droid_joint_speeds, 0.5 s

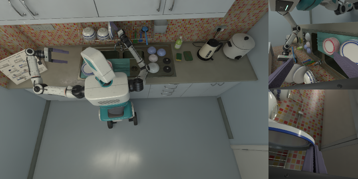R joints 51 22 -28 100 31 -24 91, 679 -73 489, 80 52 31, -39 4 92, 2. L joints 91 82 -65 79 147 -102 23, 402 362 398, 8 -86 -50, -5 50 -86, 128. Torso joints 366. Base. Camera -392 -174 1350, 39 -3 -92, -12 -99 -2

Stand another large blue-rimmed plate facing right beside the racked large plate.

[0.24, -0.05, -0.09, -0.40, 0.22, -0.22, 0.08, 1.00, 0.00, 0.00, 0.00, 0.00, 0.00, 0.00, 0.00, 0.00, 0.000, 0.000, 0.000, 0.000]
